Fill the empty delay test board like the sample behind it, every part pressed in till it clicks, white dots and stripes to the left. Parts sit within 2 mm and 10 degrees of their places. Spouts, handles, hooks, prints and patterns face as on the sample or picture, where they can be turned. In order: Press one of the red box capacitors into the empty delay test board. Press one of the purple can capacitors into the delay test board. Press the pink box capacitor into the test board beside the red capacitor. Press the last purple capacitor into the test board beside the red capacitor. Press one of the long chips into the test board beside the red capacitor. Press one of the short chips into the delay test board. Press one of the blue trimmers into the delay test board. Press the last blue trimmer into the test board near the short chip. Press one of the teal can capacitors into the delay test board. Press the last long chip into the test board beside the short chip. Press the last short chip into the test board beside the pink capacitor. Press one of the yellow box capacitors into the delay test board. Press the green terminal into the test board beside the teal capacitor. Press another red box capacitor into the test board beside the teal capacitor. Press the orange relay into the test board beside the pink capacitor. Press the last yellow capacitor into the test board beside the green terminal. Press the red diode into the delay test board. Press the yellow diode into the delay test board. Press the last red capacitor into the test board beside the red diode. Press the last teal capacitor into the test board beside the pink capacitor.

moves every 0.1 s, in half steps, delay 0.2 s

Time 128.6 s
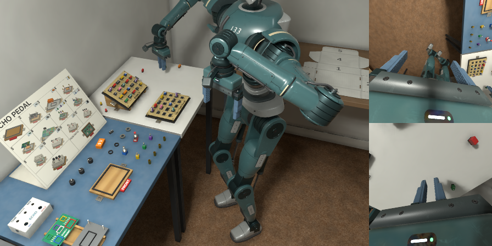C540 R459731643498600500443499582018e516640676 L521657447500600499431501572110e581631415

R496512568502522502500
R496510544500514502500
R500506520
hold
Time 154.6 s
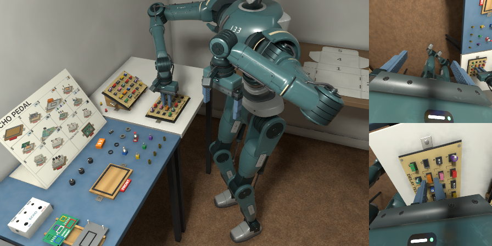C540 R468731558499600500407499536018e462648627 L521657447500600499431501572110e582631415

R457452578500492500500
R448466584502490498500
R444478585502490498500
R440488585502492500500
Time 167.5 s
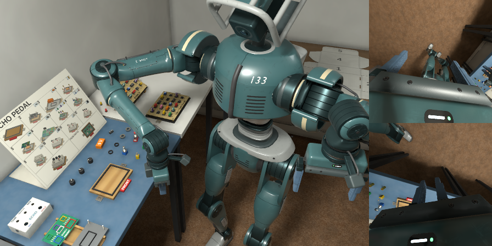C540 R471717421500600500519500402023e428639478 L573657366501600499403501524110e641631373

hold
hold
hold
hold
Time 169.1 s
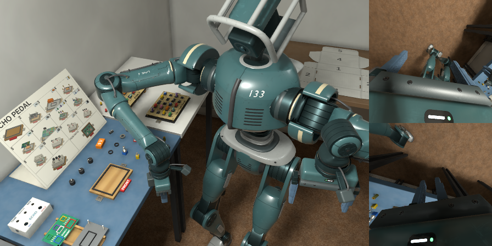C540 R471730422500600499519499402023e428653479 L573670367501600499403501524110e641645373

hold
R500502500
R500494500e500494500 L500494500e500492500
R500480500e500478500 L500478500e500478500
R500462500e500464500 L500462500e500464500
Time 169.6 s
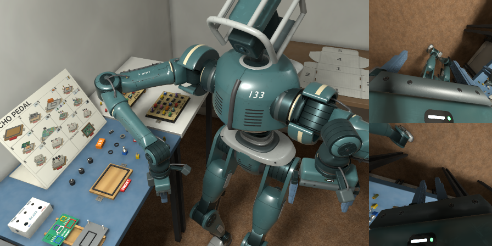C540 R471730422500600499519499402023e428652479 L573670367501600499403501524110e641644373

R500454500e500458502 L500454500e498458500
R500456500e500460502 L500458500e498462498
R500464500e500462500 L500464500e500464500
R500476500e500468498 L500476500e504466502
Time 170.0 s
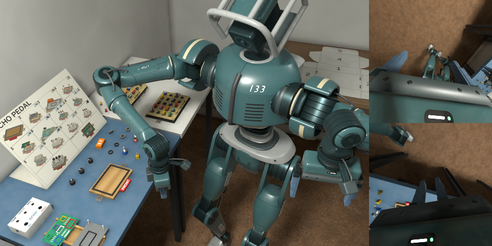C540 R471722422500600499519499402023e428644479 L573662367501600499403501524110e640636373

R500490500
hold
hold
hold
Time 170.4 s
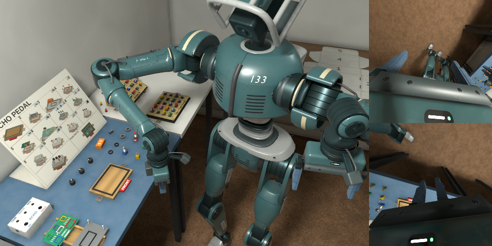C540 R471718422500600499519499402023e428640479 L573658367501600499403501524110e641632373

hold
B499499497
B495497484
B490495467
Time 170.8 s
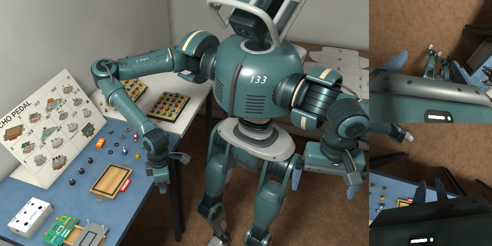C540 R470718423500600499519499402023e428640479 L572658367501600499403501524110e640632373

B486493455
B486493456
B490494468
hold
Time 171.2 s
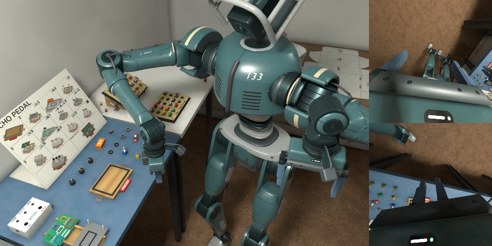C540 R466718438500600499507499400023e430640499 L561657372501600499406501535110e629631369

hold
hold
hold
hold
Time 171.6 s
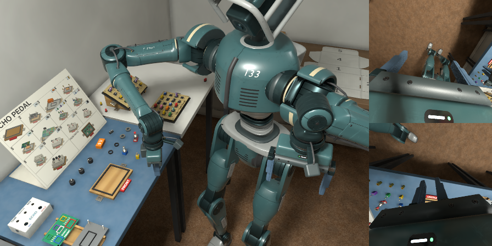C540 R465718441500600499505499400023e431640503 L559658372501600499407501537110e627631369

hold
hold
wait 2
R496490520500512500500
R490478543500524500500
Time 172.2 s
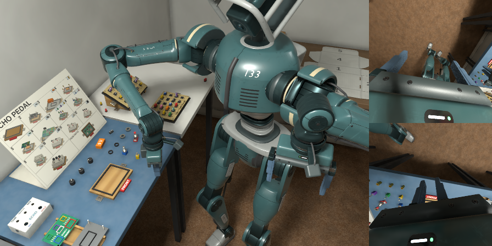C540 R465718441500600499505499400023e431640503 L559657372501600499407501537110e627632369

R484472565500532500500
R480474581500538500500
R478476588500542500500
R477476592500542500500
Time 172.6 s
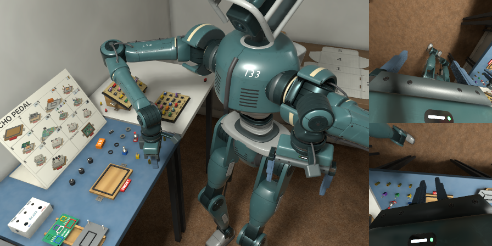C540 R463713451500600499487499401023e430638518 L559657372500600499407501537110e627632369

R477478592502540500500
R477480592502540500500
R477480592502542500500
R475480592502542500500
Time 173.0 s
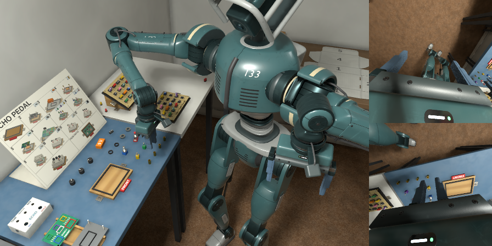C540 R459708471500600499457499410023e434637542 L559657373500600499407501537110e627632369

R475482592502542500500
R475484594500542502500
R475486594500540502500
R475486592502540500500
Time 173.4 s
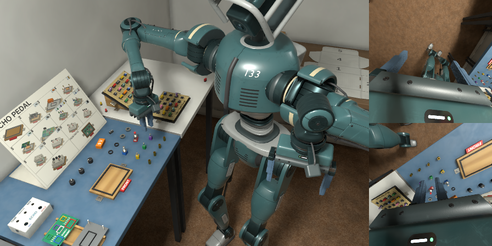C540 R454705488500600499434499425023e443639561 L559657372500600499407501537110e627632369

R473488592502542500500e597528577
R473490594500542500500e602530566
R473492594500542500500e599528553
R473492596502542500500e593524541
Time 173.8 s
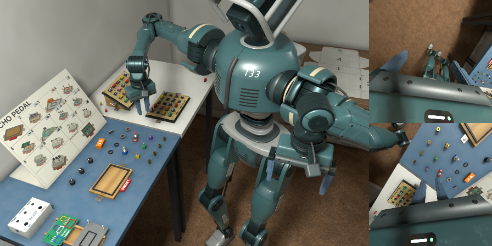C540 R449702508499600499414498449023e463644582 L559657372500600499407501537110e627631369

R471496594502540500500e582516530
R471500594502540500500e574512523
R474508590502542502500e567512516
R476516582502540502500e555510511
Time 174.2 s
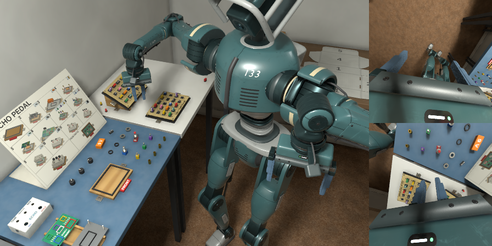C540 R443700531499600499402499481023e487650592 L559658372501600499407501537110e627632369

R482528563500536500500
R486532539500528500500
R492522517502516500500
hold
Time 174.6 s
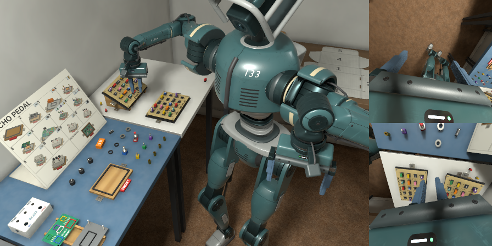C540 R438705546498600499400499509023e496651594 L559657373500600499407501537110e627631369

R500500500
hold
hold
hold
hold
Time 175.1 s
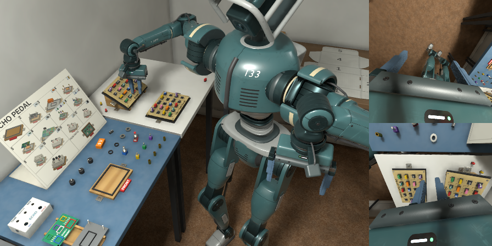C540 R437707547498600500401498513023e496651594 L559657372501600499407501537110e627631369

R498498500
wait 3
R499500510500520502500
R496498520500540502500e514508501
R487498527500558500500e504512498
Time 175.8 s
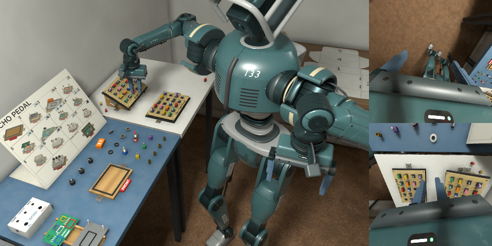C540 R437706547498600500401498515023e496651594 L559657372501600499407501537110e627631369

R477496528500568500500e494510497
R469496527500572500500e486506497
R466496525500572500500e480504496
R462498521498572500500e476502496
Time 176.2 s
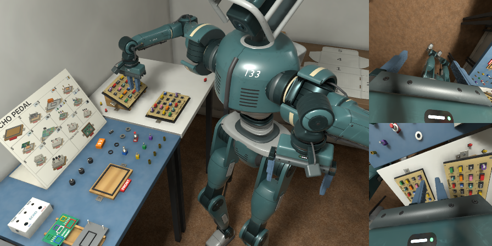C540 R434706553498600501417498556023e496653594 L559657373501600499407501537110e627631369

R462498519500572500500e471504493
R460500516500572500500e472506493
R460500514500572500500e471500493
R461500512500572500500e472500493
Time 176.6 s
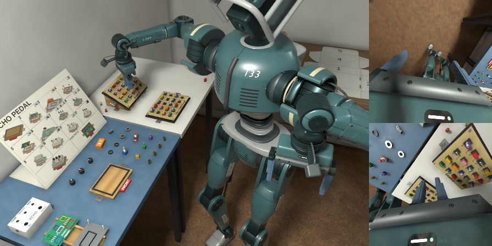C540 R426705558500600500458500591023e490654592 L559657373501600499407501537110e627632369

R459500510500572502500e471502491
R457502508500572502500e469500491
R459504508500572502500e471496491
R457504506500574502500e467498489
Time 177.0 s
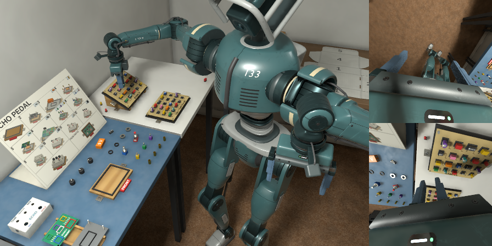C540 R417706560500600499511501599023e483654591 L559657372500600499407501537110e627632369

R455506506500574502500e465498487
R455508504500572500500e467496487
R458510502500572502500e467492487
R458514500500572502500e465492485
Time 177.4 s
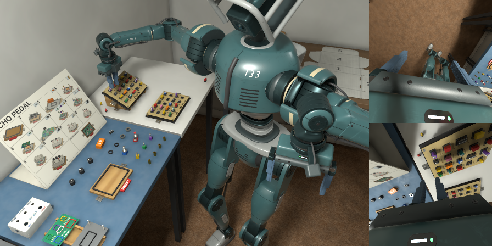C540 R407707562499600499561501579023e476653588 L559657372500600499407501537110e627631369

R456516496500572502500e463492483
R458518494500572502500
R463522492500572502500
R467526491500574502500
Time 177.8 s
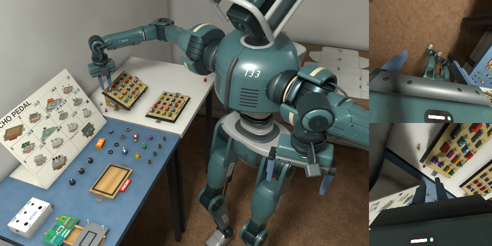C540 R399710561499600499590502543023e470651585 L559657372500600499407501537110e627631369

R473528489500572502500
R481526490500562502500
R489520491500550502500
R495512493500530500500
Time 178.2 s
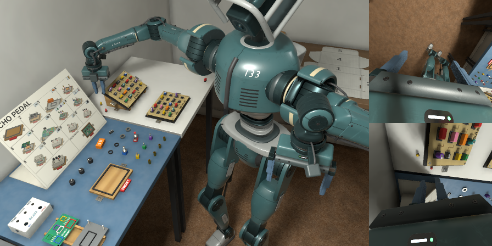C540 R392716559498600500599502485023e462647581 L559657372501600499407501537110e627632369

R498504498
hold
hold
hold
